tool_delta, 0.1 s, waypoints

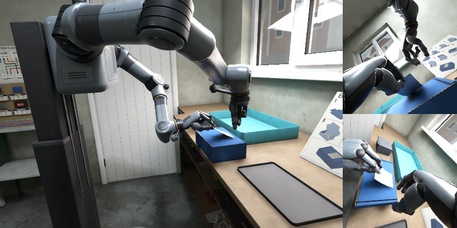R 248 230 724, 0 100 -3, 39 3 92, 36, tips 17 20 124, 26 73 124, 6 73 124, -13 40 66. L 169 263 810, 87 48 10, -47 88 -6, 0, tips 17 -41 122, 24 -51 125, 6 -51 124, -14 -43 56. Base. Camera 1192, -1 23 97, 100 6 0

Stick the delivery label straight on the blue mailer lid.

R500500500500500500501t500500499i500500500m500500500r500500500 L500511501501500500500t506469483i498521490m500518489r500501500 B500500500
